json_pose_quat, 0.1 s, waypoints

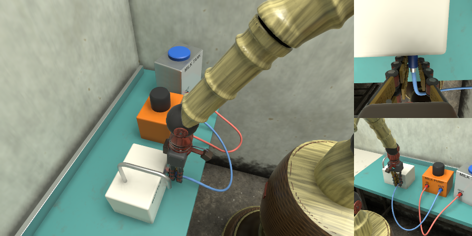R 505 122 72, 7 1 -100, 10 -99 0, 18. Base. Camera 352 452 749, 28 -62 -74, -92 -39 -2
{"arm": {"position": [0.505, 0.122, 0.072], "rotation": [0.003, -0.998, -0.051, -0.035], "gripper": 0.018}, "base": [0.000, 0.000, 0.000]}

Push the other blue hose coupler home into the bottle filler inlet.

{"arm": {"position": [0.530, 0.126, 0.073], "rotation": [0.006, -0.997, -0.053, -0.051], "gripper": 0.000}}
